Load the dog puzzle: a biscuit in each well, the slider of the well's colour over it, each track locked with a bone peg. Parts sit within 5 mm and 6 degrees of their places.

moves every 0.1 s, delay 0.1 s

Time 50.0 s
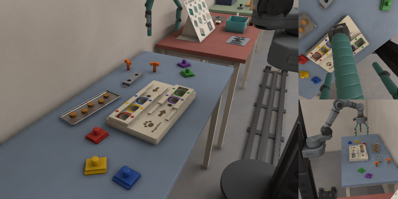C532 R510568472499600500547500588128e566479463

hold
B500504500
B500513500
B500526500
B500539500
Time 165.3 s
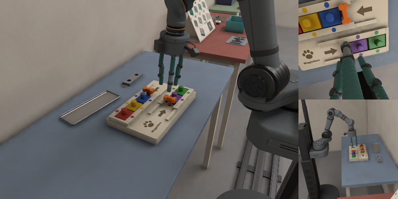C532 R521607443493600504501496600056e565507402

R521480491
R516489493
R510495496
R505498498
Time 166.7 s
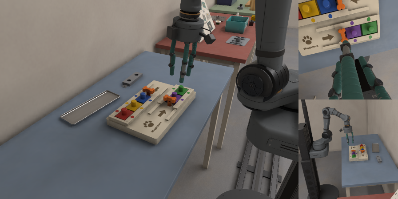C532 R530599440494600504501496600056e571506396

done
